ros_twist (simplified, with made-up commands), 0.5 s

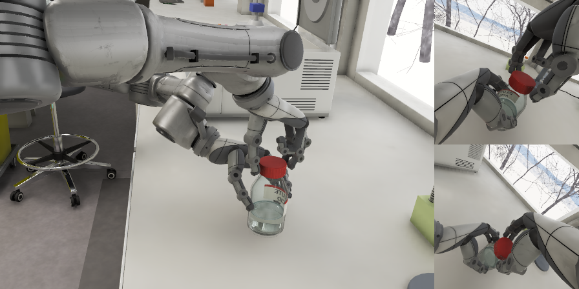R 689 -186 142, 0 -1 -100, 94 35 0, 57, tips 13 14 134, 25 87 135, 7 87 135, -11 43 71. L 688 -182 66, 28 -78 -56, -94 -34 0, 60, tips 12 -13 134, 25 -89 136, 7 -89 136, -11 -86 131. Camera 490 -810 487, 14 89 -44, 99 -13 5

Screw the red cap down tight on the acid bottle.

right_twist: {linear: {x: -0.001, y: 0.000, z: 0.000}, angular: {x: 0.00, y: 0.02, z: -0.03}}
right_gripper: {position: 0.047}
right_thumb: {thumb_x: 0.002, thumb_y: 0.014, thumb_z: 0.000}
right_index: {index_x: 0.000, index_y: -0.013, index_z: 0.000}
right_middle: {middle_x: 0.000, middle_y: -0.014, middle_z: 0.001}
right_ring: {ring_x: 0.000, ring_y: 0.000, ring_z: 0.000}
left_twist: {linear: {x: 0.000, y: 0.001, z: 0.001}, angular: {x: 0.00, y: 0.00, z: 0.00}}
left_gripper: {position: 0.045}
left_thumb: {thumb_x: 0.000, thumb_y: 0.000, thumb_z: 0.000}
left_index: {index_x: 0.000, index_y: 0.000, index_z: 0.000}
left_middle: {middle_x: 0.000, middle_y: 0.000, middle_z: 0.000}
left_ring: {ring_x: 0.000, ring_y: 0.000, ring_z: 0.000}
